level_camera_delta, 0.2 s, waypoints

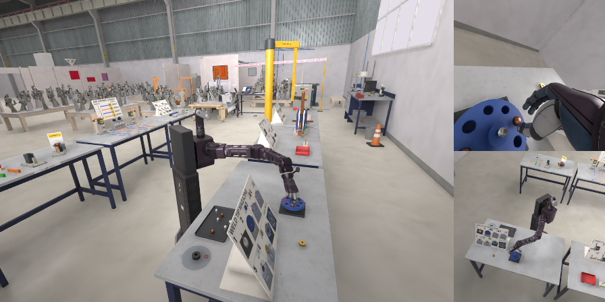R 328 656 976, 1 100 0, 15 0 -99, 22, tips 12 21 105, 21 56 105, 5 55 105, -9 35 49, -18 34 44. Base. Camera 743, -1 35 94, 100 4 0

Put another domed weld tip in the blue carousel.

R488464518500505500499t500501500i499501500m500501501r500498505l500499504 B500500500
